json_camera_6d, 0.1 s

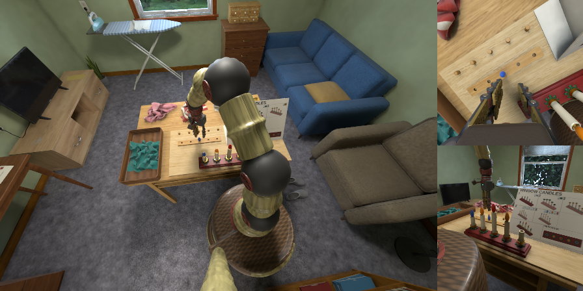R -122 -75 964, 0 52 85, 94 30 -18, 38. Camera 925, 0 -52 -86
{"arm": {"position": [-0.122, -0.075, 0.964], "rotation": [0.346, -0.799, 0.491, 0.938, 0.296, -0.180], "gripper": 0.038}}

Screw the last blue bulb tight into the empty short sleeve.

{"arm": {"position": [-0.137, -0.083, 0.988], "rotation": [0.016, -0.855, 0.518, 1.000, 0.017, -0.003], "gripper": 0.038}}
